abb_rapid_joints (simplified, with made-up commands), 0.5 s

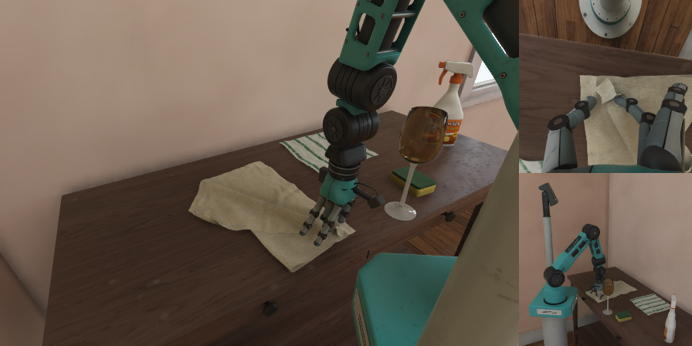R joints -35 40 134 -1 6 -100, 300 201 27, -1 1 -100, -71 71 1, 24, tips 0 -20 122, 19 83 111, 0 19 123, -19 84 111. Camera -189 307 452, 85 10 -52, 10 -99 -3
MoveAbsJ [-35.3,39.7,134.3,-0.6,6.2,-99.6], v10, fine, tool0;
g_MoveTo 24.1;
Set_thumb [0.0,-20.2,121.7];
Set_index [19.3,83.2,111.2];
Set_middle [0.0,18.6,122.8];
Set_ring [-19.3,83.8,110.7];

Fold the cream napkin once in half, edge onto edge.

MoveAbsJ [-34.0,39.6,134.8,-0.6,5.8,-100.8], v20, fine, tool0;
g_MoveTo 24.8;
Set_thumb [0.0,-21.2,121.9];
Set_index [19.3,86.0,108.4];
Set_middle [0.0,18.8,122.7];
Set_ring [-19.3,84.8,109.5];
